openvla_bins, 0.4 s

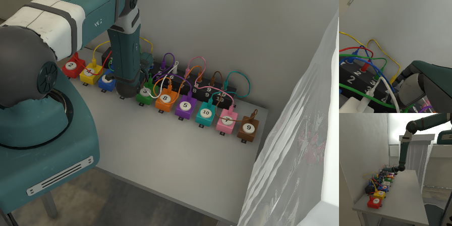R -91 -170 1273, 1 11 99, 43 -90 9, 10, tips 15 29 124, 15 65 125, 6 43 74. Base. Camera 1653, 9 -66 -75

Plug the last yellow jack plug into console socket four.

128 128 128 128 127 127 9 128 131 128 129 124 128 128 128 128 128 128 128
